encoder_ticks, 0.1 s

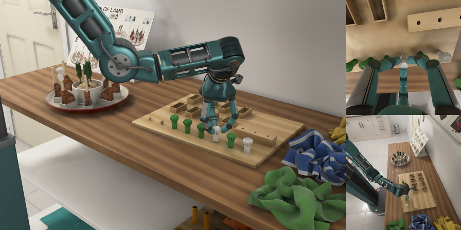R joints 40 25 73 41 -100 91, 459 -225 919, 1 0 -100, -56 -83 0, 19, tips 0 -16 152, 16 9 152, -16 9 152. Torso joints 806. Base. Camera -402 -833 1415, 68 61 -40, 66 -75 -1
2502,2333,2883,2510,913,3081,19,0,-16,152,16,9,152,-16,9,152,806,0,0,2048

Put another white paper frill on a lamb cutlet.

2495,2334,2948,2519,864,3126,5,0,-8,148,7,4,147,-6,4,147,806,0,0,2048
